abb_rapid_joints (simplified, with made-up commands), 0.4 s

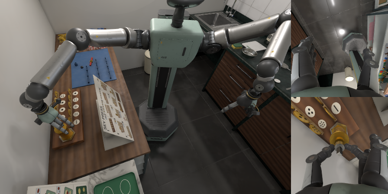R joints -56 132 13 55 -58 47 22, 537 -652 971, 0 1 -100, 30 95 1, 23, tips 0 -21 144, 23 82 144, 0 19 146, -23 79 145. L joints -23 131 17 122 -59 25 -127, 434 372 1015, 0 0 -100, 0 -100 0, 126, tips 0 76 145, 23 -74 147, 0 -74 147, -23 -74 147. Torso joints 716. Base. Camera 890 -183 1706, -61 2 -79, -2 100 4
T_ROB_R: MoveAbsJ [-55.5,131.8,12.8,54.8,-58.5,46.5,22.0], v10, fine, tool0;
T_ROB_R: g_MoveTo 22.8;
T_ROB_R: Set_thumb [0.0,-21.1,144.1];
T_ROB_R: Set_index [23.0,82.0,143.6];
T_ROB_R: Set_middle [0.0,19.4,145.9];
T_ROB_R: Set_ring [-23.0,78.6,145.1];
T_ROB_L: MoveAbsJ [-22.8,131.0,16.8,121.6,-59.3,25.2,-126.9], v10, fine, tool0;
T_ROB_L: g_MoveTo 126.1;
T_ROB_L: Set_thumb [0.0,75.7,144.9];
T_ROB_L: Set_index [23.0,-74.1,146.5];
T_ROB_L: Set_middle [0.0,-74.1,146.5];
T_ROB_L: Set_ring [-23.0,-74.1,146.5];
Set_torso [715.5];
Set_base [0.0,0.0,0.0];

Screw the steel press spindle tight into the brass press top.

T_ROB_R: MoveAbsJ [-59.9,130.1,22.8,49.8,-67.4,42.2,65.9], v100, fine, tool0;
T_ROB_R: g_MoveTo 7.8;
T_ROB_R: Set_thumb [0.0,-13.1,141.5];
T_ROB_R: Set_index [23.0,81.4,144.0];
T_ROB_R: Set_middle [0.0,6.1,141.0];
T_ROB_R: Set_ring [-23.0,78.9,145.0];
T_ROB_L: MoveAbsJ [-23.0,130.9,16.8,121.6,-59.2,25.0,-126.8], v10, fine, tool0;
Set_torso [717.3];
Set_base [0.1,-0.1,0.0];
